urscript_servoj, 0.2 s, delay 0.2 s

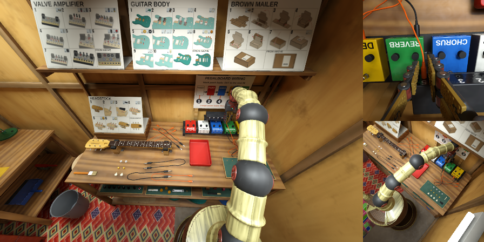R joints 21 47 14 52 0 67 -13, 758 -280 158, -1 0 -100, 13 99 0, 17. Torso joints 246. Base. Camera 62 179 901, 70 -8 -71, -11 -99 0
servoj([0.3682, 0.8175, 0.2417, 0.9128, -0.0018, 1.1731, -0.2325])
rq_move(222)
set_torso([0.246])
set_base([0.000, 0.000, 0.0000])

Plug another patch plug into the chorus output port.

servoj([0.3361, 0.6990, 0.2614, 1.0051, -0.0002, 1.1798, -0.0772])
